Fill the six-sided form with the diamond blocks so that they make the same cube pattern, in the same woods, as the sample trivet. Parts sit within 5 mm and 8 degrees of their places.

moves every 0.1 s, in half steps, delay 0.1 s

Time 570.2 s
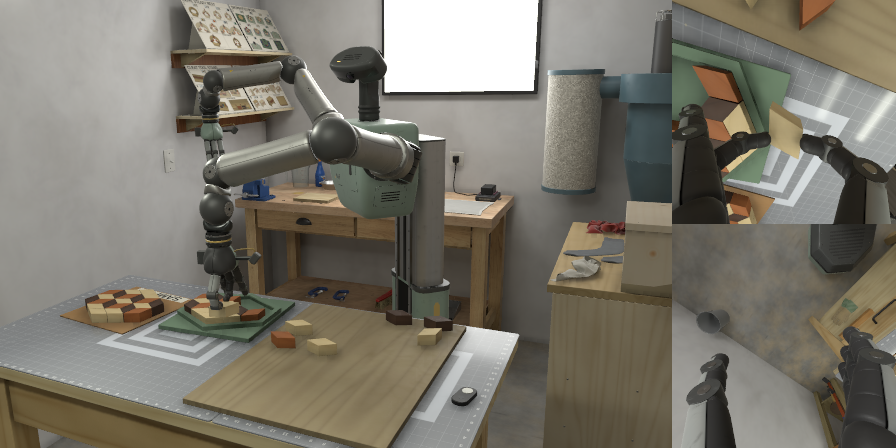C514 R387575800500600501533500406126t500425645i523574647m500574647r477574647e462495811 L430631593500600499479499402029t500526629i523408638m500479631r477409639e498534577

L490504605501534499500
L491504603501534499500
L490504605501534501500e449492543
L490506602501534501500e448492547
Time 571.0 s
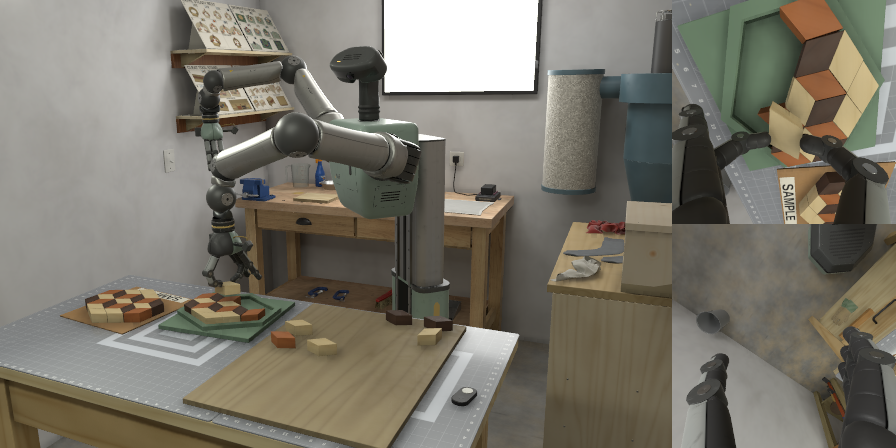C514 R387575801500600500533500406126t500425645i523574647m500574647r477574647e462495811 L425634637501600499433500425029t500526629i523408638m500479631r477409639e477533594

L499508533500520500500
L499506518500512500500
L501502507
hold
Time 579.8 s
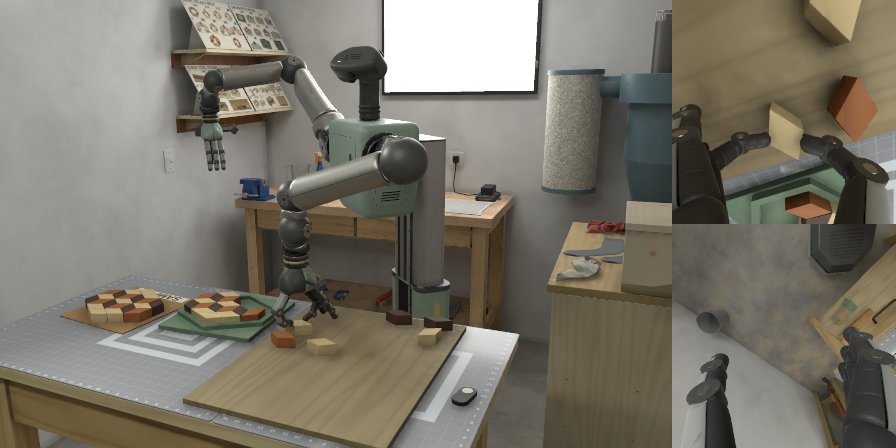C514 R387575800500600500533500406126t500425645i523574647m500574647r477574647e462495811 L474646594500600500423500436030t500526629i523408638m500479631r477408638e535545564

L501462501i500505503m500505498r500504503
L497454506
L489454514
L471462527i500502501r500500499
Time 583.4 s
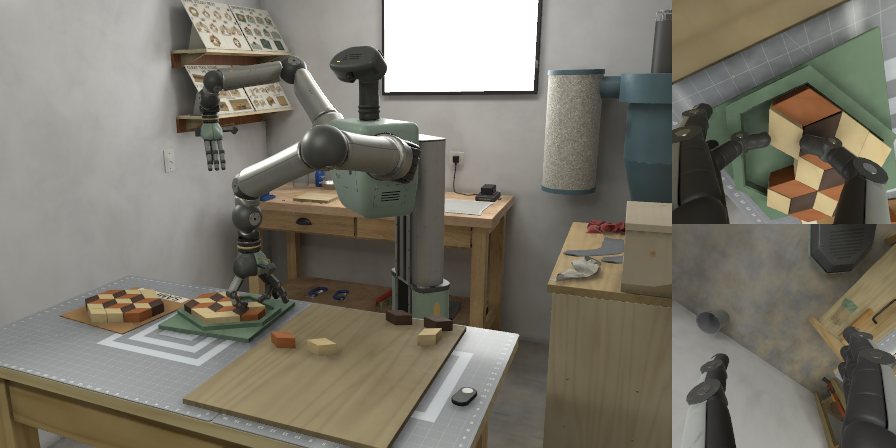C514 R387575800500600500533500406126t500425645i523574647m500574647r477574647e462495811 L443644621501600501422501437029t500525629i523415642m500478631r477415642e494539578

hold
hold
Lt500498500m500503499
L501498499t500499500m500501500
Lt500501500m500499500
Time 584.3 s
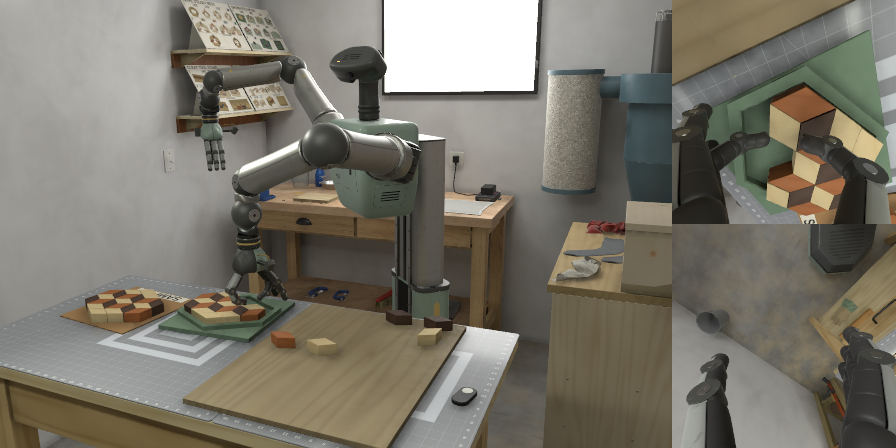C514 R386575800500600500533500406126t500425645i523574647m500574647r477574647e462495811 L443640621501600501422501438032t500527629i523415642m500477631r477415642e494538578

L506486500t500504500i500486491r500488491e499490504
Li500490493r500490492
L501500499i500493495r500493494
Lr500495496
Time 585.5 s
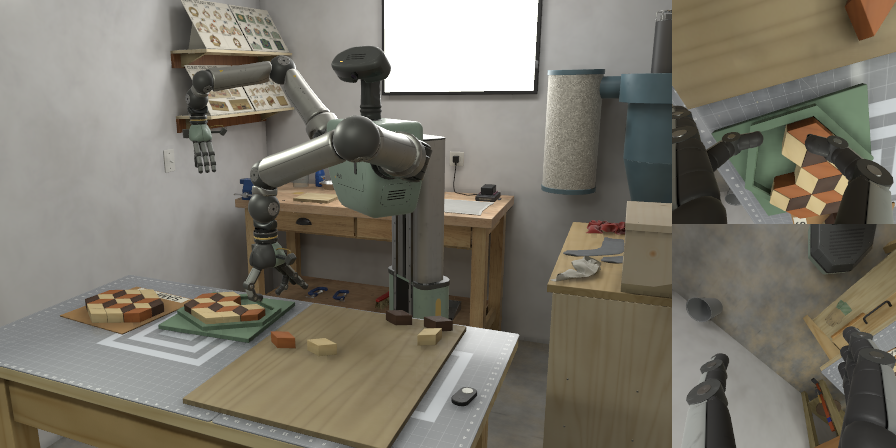C514 R377575785500600500545500411126t500425645i523574647m500574647r477574647e453495807 L457637615501600501431501428043t500531629i523399631m500471631r477398629e511534579

B489482572
B488481576
B489481576
B489482573
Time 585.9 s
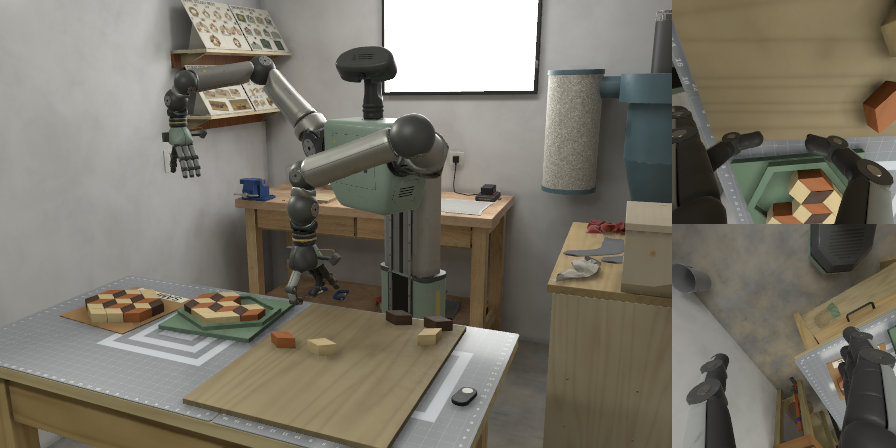C514 R367575758500600500564500423126t500425645i523574647m500574647r477574647e436495796 L482637609501600501448501414043t500531629i523399631m500471631r477398629e541534586

B490483569
B491485561
B492487554
B493490543
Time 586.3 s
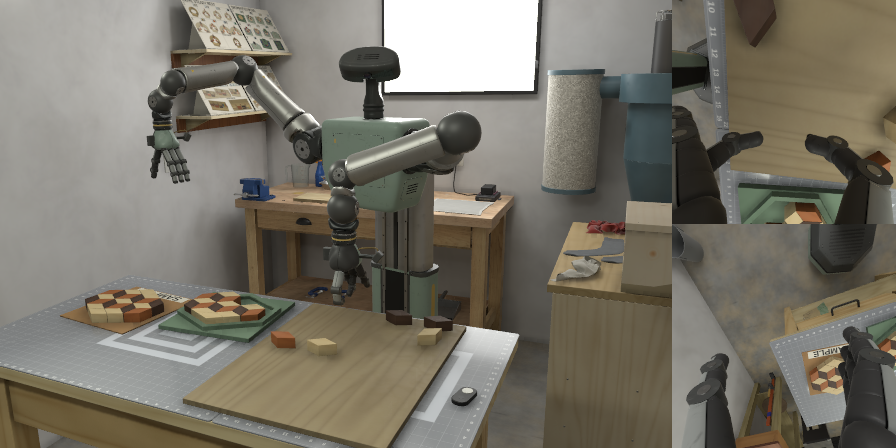C514 R362575732500600501578500437126t500425645i523574647m500574647r477574647e422495782 L505637608500600501466501406043t500531629i523399631m500471631r477398629e569534598

B496493530
B498496517
hold
hold
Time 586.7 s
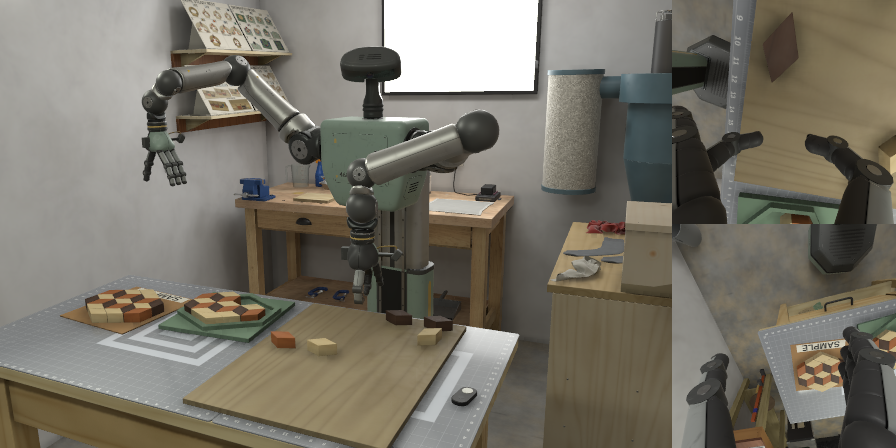C514 R362575721500600501582500443126t500425645i523574647m500574647r477574647e416495774 L514637609500600501474501404043t500531629i523399631m500471631r477398629e581534606

hold
hold
L506498501500498500500
L514498500500496500500
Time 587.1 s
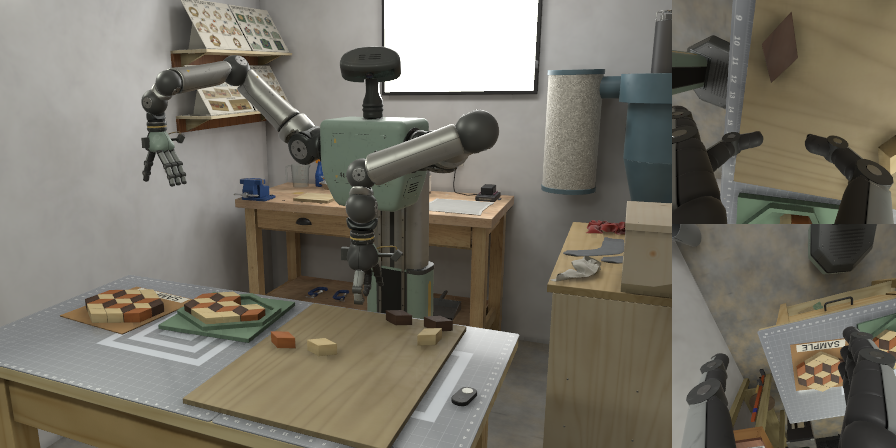C514 R362575721500600500582500443126t500425645i523574647m500574647r477574647e417495774 L514637609501600501474501404043t500531629i523399631m500471631r477398629e581534606

L542500497498486500500
L570502494498474500500
L586508494500470502500
L586512494498472502500
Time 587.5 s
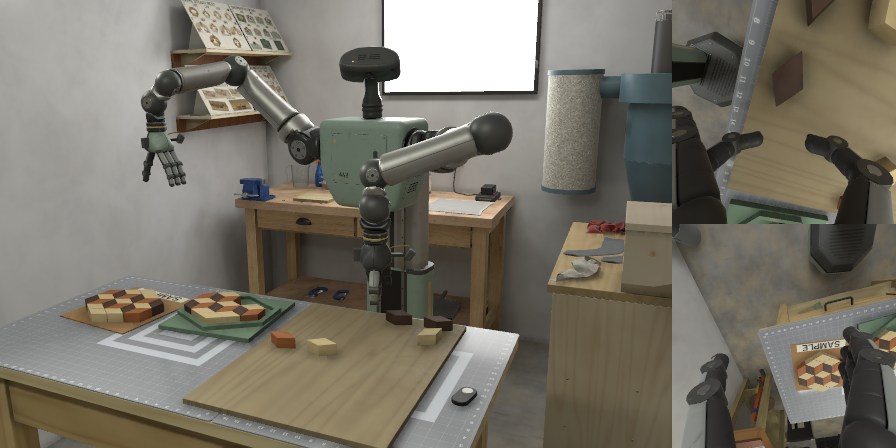C514 R362575721500600500582500443126t500425645i523574647m500574647r477574647e417495774 L523637608500600500487500401043t500531629i523399631m500471631r477398629e589536607

L566514495498478500500
L538512498500488500500
L514506500
L502500502500498498500
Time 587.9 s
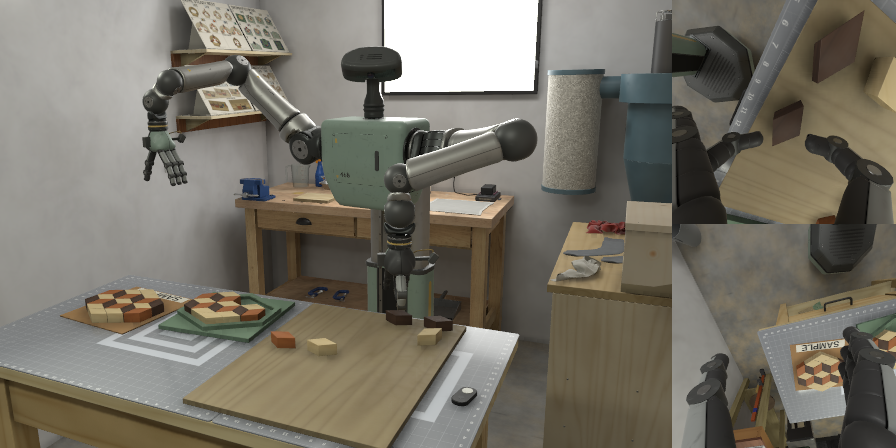C514 R363575721500600500582500443126t500425645i523574647m500574647r477574647e417495774 L536640607499600500500500400043t500531629i523399631m500471631r477398629e603540609

hold
hold
hold
hold
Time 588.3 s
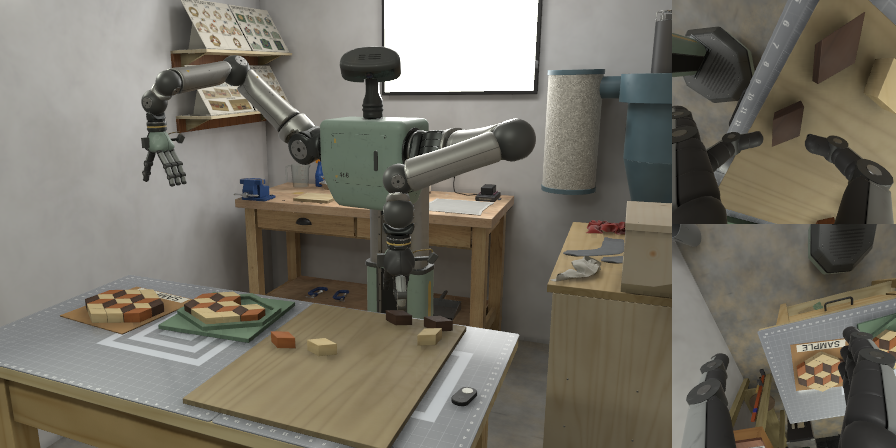C514 R362575721500600500582500443126t500425645i523574647m500574647r477574647e416495774 L535640607500600500501500400043t500531629i523399631m500471631r477398629e603540609

hold
L502500500
hold
hold
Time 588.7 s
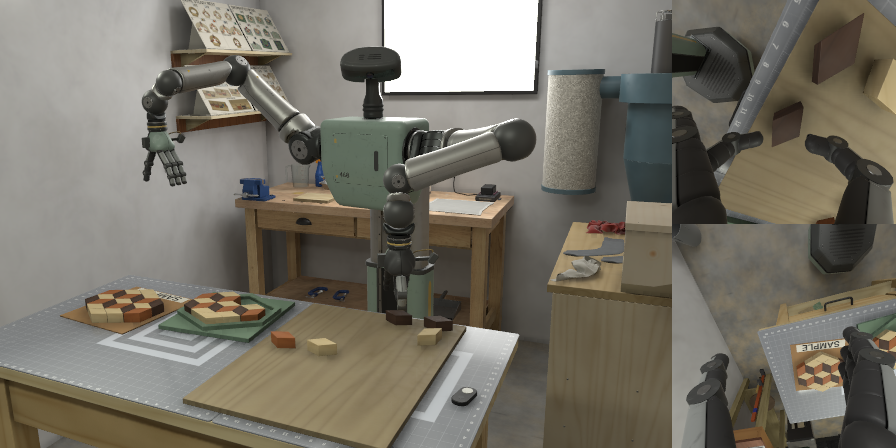C514 R362575721500600500582500443126t500425645i523574647m500574647r477574647e416495774 L535640607500600500501500400043t500531629i523399631m500471631r477398629e603540609

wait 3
L502498502
hold
hold
L498512500
L495524497e483504493
L498526498e487504494
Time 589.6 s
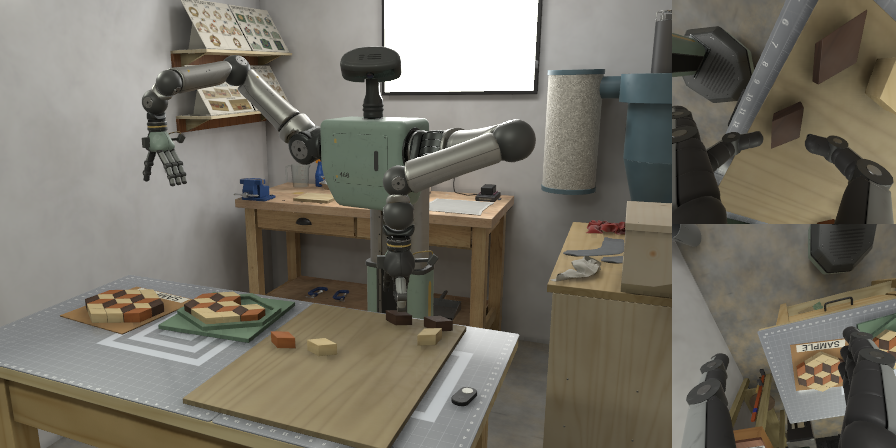C514 R362575721500600500582500443126t500425645i523574647m500574647r477574647e416495774 L535642607500600500501500400043t500531629i523399631m500471631r477398629e603540609

L500520500t500497500i500498498m500502500
L502512502t500494500m500505500
L502506502m500505500
L502502502m500505500
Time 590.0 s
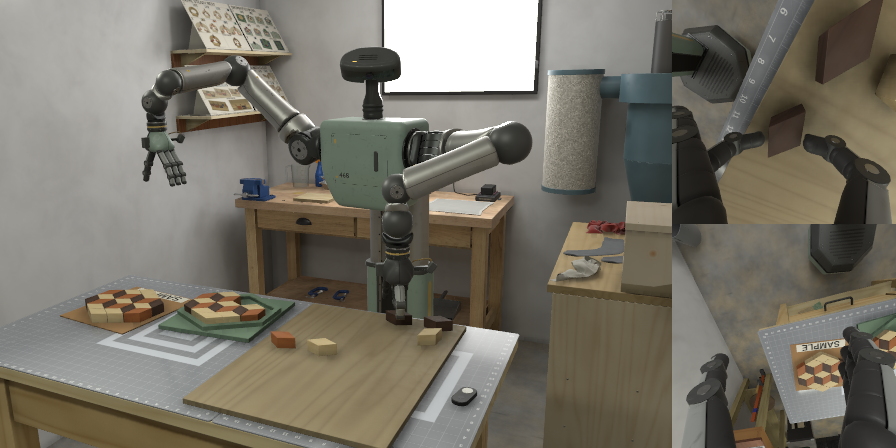C514 R362575721500600500582500443126t500425645i523574647m500574647r477574647e417495774 L535646607500600500501500400037t500528629i523400631m500473631r477398629e601541608

Lt500497500m500505500
Lm500505500
Lt500501499m500502499
Lt500499498i500500499m500504497r500504503
Li500503502r500506505
Lt500497499i500504504m500505499r500506505
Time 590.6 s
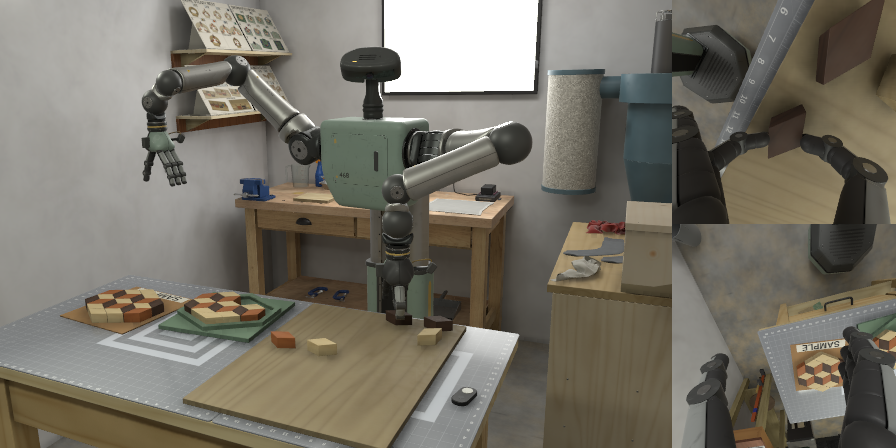C514 R362575721500600500582500443126t500425645i523574647m500574647r477574647e417495774 L534646607500600500501500400031t500526629i523400632m500478630r477398630e600542608

Li500503502m500504500r500506505
Li500502501r500506505
L502496502i500503502r500507505
L502490502i500505504r500506504
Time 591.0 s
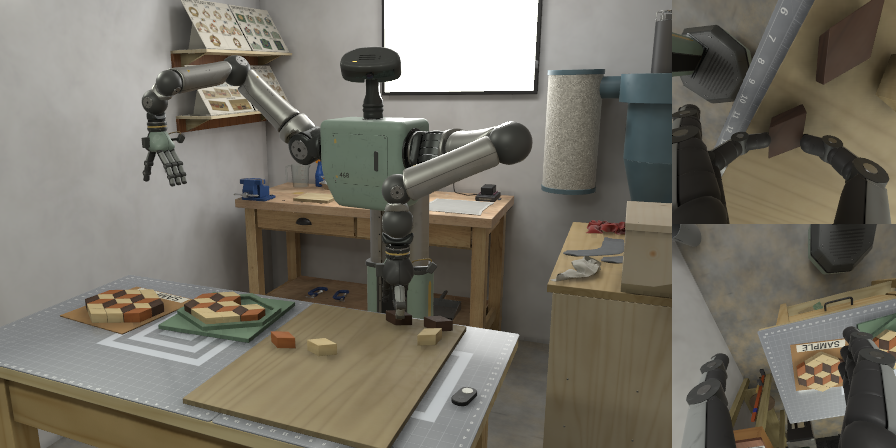C514 R362575721500600500582500443126t500425645i523574647m500574647r477574647e417495774 L534646607500600500501500400030t500526629i523406637m500479630r477406636e601542608

L502476502
L502460502t500496499i500503502m500505498r500503502
L494454503500502502500i500498499r500503502
L485454505500506500500
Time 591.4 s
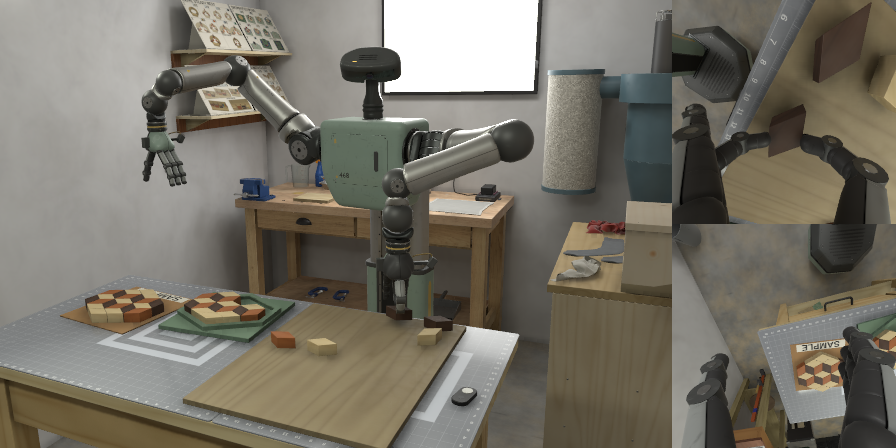C514 R362575721500600500582500443126t500425645i523574647m500574647r477574647e417495774 L535641607500600500501500400029t500526629i523411640m500479631r477411640e602540609

L467466510500514500500
L446476515500520500500e443472489
L425484523500522500500
L407486526500524500500
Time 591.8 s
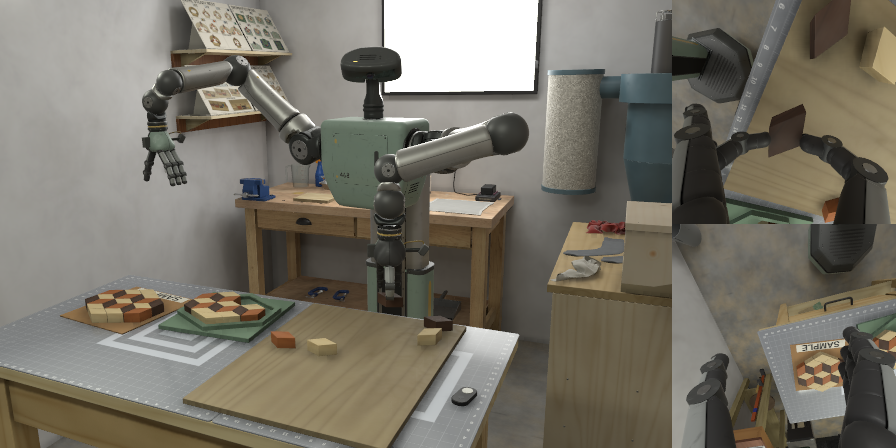C514 R362575721500600500582500443126t500425645i523574647m500574647r477574647e417495774 L528634608500600500491500400029t500526629i523410639m500479631r477414641e596535608

L401490529500524500500
L403490528500522500500
L404492530500522500500e395486503
L403492528500522502500
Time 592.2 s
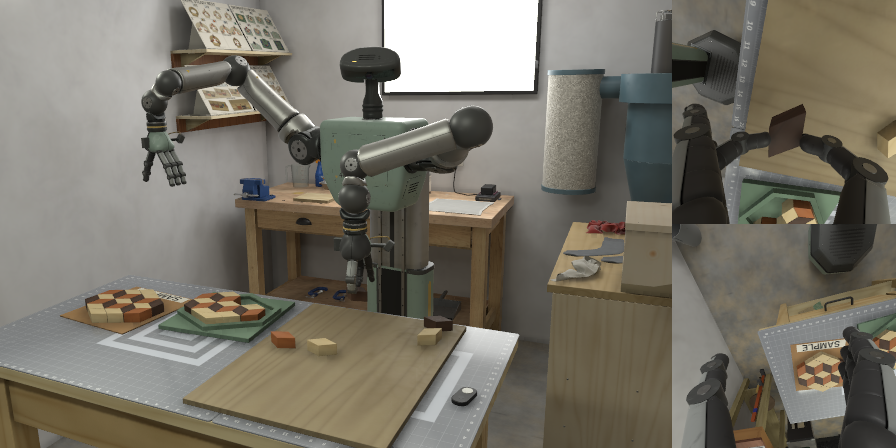C514 R362575721500600500582500443126t500425645i523574647m500574647r477574647e417495774 L507632614500600500474500403029t500526629i523410639m500479631r477414641e574532606

L403494528500524502500
L405498528500524502500
L403498526500522502500
L403498526498522500500
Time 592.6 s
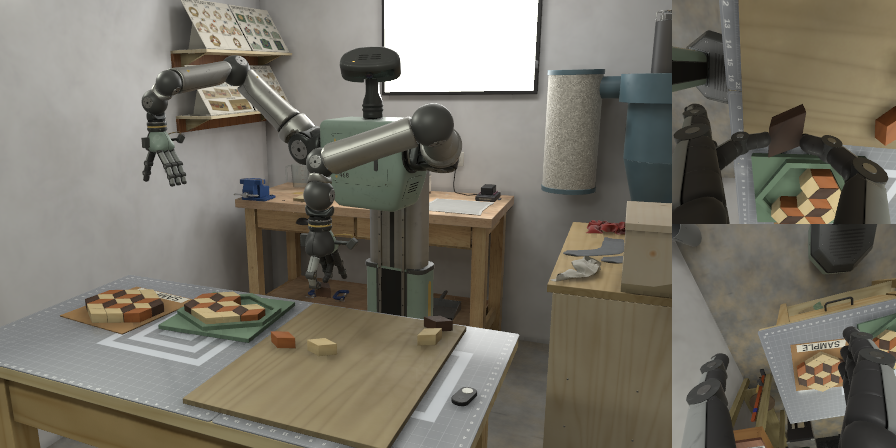C514 R362575721500600500582500443126t500425645i523574647m500574647r477574647e417495775 L485631620500600501458500409029t500526629i523410639m500479631r477414641e553530609

L403500528498524500500e401500541
L405502528500524502500e406502546
L405504528500522502500
L407506528500522502500
